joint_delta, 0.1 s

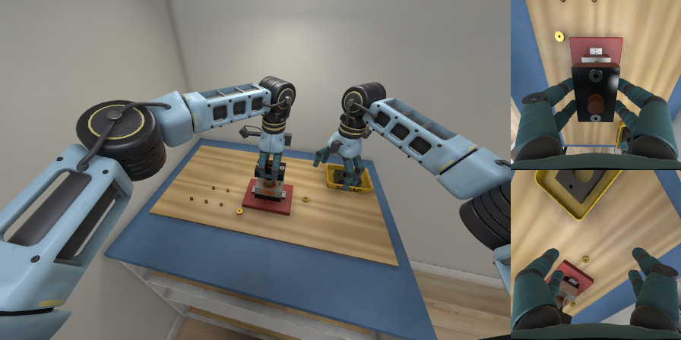R joints 89 25 -77 63 -95 101 -1, 588 -163 1001, -1 1 -100, -78 -63 0, 100, tips 19 -58 131, 19 58 131, -19 58 131, -19 -58 131. L joints 105 5 -105 54 -70 88 42, 569 30 1009, 0 0 -100, 100 -8 0, 50, tips 19 33 131, 19 -33 131, -19 -33 131, -19 33 131. Torso joints 678. Base. Camera 139 12 1385, 74 11 -67, 15 -99 0

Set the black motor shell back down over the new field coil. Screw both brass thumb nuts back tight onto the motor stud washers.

R500501500502500500501499t500500500i500500500m500500500r500499500 L496503498508497493504485t500481496i500532489m500532489r500470491 B500500500
